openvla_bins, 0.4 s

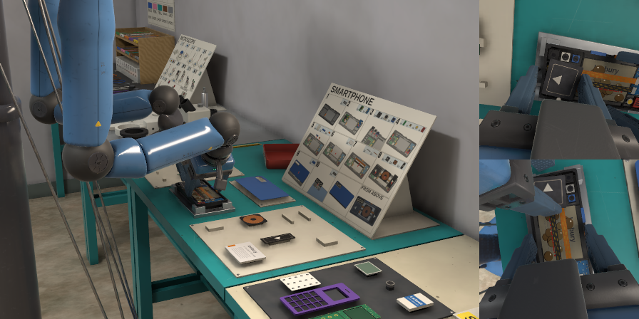R -89 69 1557, -24 62 75, 91 -13 40, 70. L -129 52 1626, 25 88 40, 41 28 -87, 59. Base. Camera 585, 0 -95 -31

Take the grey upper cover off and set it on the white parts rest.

128 128 128 128 128 128 191 128 128 128 128 128 128 152 128 128 128
